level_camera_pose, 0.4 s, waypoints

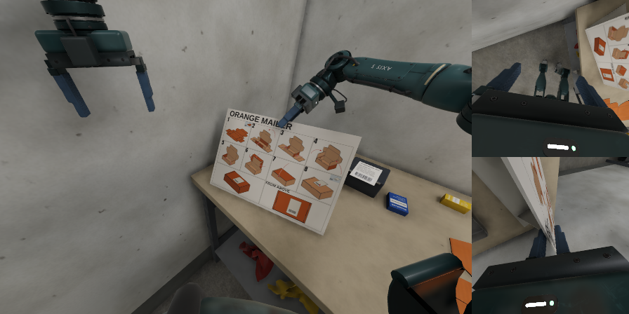R 148 229 483, -65 75 -12, -44 -49 -75, 18. L -234 116 322, 0 100 0, 97 0 24, 110. Base. Camera 1334, 0 60 80, 100 0 0
R537557371435575488456451425018 L442529331500600500597500524110 B500500500

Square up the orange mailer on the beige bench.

R537557371435575488456450425034
